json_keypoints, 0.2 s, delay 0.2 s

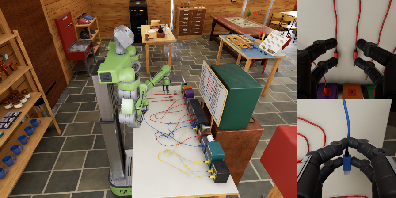R 163 116 881, 0 -1 -100, -100 0 0, 0, tips 18 -2 146, 18 7 147, -18 13 145, -18 -12 145. L 399 412 903, 0 0 -100, 0 100 0, 30, tips 18 23 147, 18 -23 147, -18 -23 147, -18 23 147. Base. Camera 170 -1158 1918, 2 82 -57, 100 -5 -3
{"right": {"points": [162.5, 117.2, 1001.0, 172.8, 116.3, 881.0, 152.8, 116.3, 880.9], "thumb": [18.0, -1.6, 146.2], "index": [18.4, 7.3, 147.3], "middle": [-18.4, 12.7, 145.3], "ring": [-18.4, -12.0, 145.4]}, "left": {"points": [399.3, 412.5, 1022.6, 398.8, 437.3, 902.5, 398.9, 387.3, 902.6], "thumb": [18.4, 23.2, 146.8], "index": [18.4, -22.9, 146.8], "middle": [-18.4, -22.9, 146.8], "ring": [-18.4, 22.9, 146.8]}, "base": [0.0, 0.0, 0.000]}

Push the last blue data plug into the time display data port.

{"right": {"points": [155.6, 109.4, 1006.1, 165.8, 107.6, 886.1, 145.4, 107.8, 886.1], "thumb": [18.0, 34.9, 116.7], "index": [18.4, -43.4, 98.9], "middle": [-18.4, -34.9, 107.4], "ring": [-18.4, 36.0, 106.4]}, "left": {"points": [399.4, 412.3, 1022.6, 398.9, 437.4, 902.6, 399.0, 387.3, 902.6], "thumb": [18.4, 22.8, 147.4], "index": [18.4, -22.6, 146.9], "middle": [-18.4, -22.6, 146.9], "ring": [-18.4, 22.6, 146.9]}}
